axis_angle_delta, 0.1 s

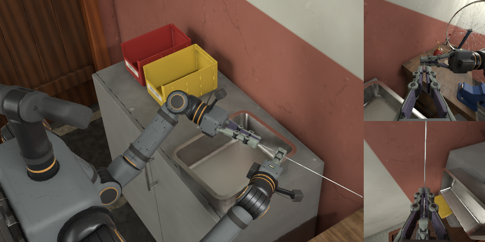R 638 -78 265, 80 54 -25, -35 9 -93, 0. L 600 -7 286, 48 -84 -26, -80 -54 27, 6. Camera -61 -872 1382, 34 65 -68, 85 -52 -8

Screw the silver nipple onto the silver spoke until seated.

right position: 0.0 0.0 0.0; rotation: -0.97 -0.03 -0.26 0.1
left position: 0.0 0.0 0.0; rotation: 0.48 -0.84 -0.26 32.7; gripper: 0.6
